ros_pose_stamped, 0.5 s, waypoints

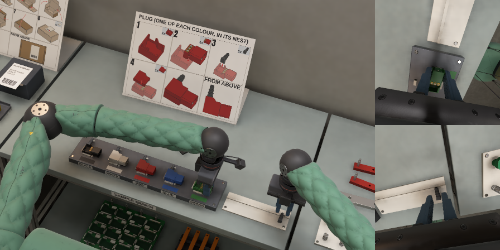R 692 -350 52, 0 0 -100, -1 -100 0, 20. L 691 -116 39, 0 -1 -100, -100 1 0, 26. Base. Camera -426 -402 1532, 65 21 -73, 36 -93 5
right_pose: {position: {x: 0.6916, y: -0.3499, z: 0.0522}, orientation: {x: -1.000, y: 0.003, z: 0.000, w: 0.001}}
right_gripper: {position: 0.0195}
left_pose: {position: {x: 0.6910, y: -0.1157, z: 0.0391}, orientation: {x: 0.705, y: -0.710, z: 0.002, w: 0.002}}
left_gripper: {position: 0.0259}
base: {forward: 0.0000, left: 0.0000, turn_left: 0.000}

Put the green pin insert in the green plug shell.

right_pose: {position: {x: 0.6917, y: -0.3497, z: 0.0521}, orientation: {x: -1.000, y: 0.003, z: 0.000, w: 0.001}}
left_pose: {position: {x: 0.6910, y: -0.1148, z: 0.0384}, orientation: {x: 0.705, y: -0.710, z: 0.002, w: 0.001}}
left_gripper: {position: 0.0409}
